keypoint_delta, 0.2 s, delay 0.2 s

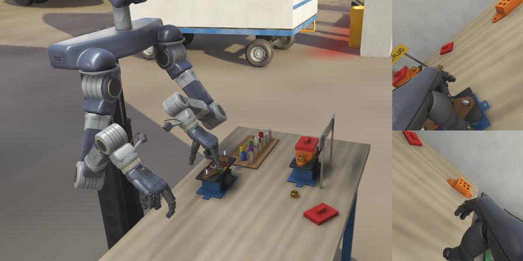R -156 661 979, 0 100 0, 88 0 -47, 69, tips 15 5 125, 24 88 126, 6 89 126, -10 40 66, -21 39 60. L -13 689 1271, 0 100 0, -88 0 47, 71, tips 15 12 123, 15 -105 124, 6 -43 75, -10 -40 66, -22 -39 59. Base. Camera 1668, -3 40 92, 100 7 0

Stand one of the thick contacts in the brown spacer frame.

R500500500496500502504500498t500500500i500500500m500500500r500500500l500500500 L534497538521499489479500512t500482501i500515502m500500500r500500500l500500500 B500500500
